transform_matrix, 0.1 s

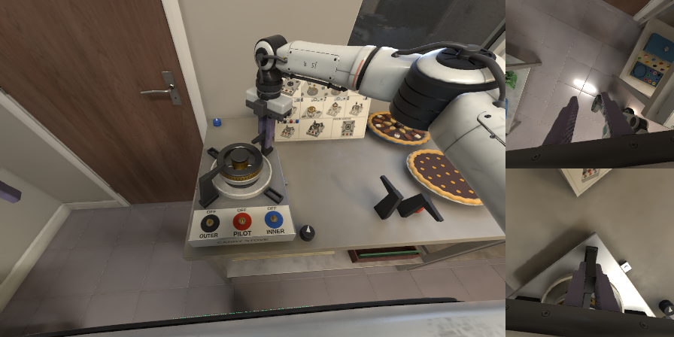R 586 -79 118, -1 0 -100, -71 -71 1, 15. L 330 450 228, 0 0 -100, 54 -84 0, 44. Base. Camera 148 -5 494, 65 -5 -76, -7 -100 0
right matrix: 0.706 -0.709 -0.006 0.586 -0.709 -0.705 -0.005 -0.079 -0.001 0.007 -1.000 0.118; gripper: 0.015
left matrix: 0.839 0.544 -0.001 0.330 0.544 -0.839 -0.002 0.450 -0.002 0.001 -1.000 0.228; gripper: 0.044
base: 0.000 0.000 0.000

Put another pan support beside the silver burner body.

right matrix: 0.706 -0.709 -0.005 0.586 -0.709 -0.705 -0.006 -0.079 0.001 0.008 -1.000 0.118; gripper: 0.030
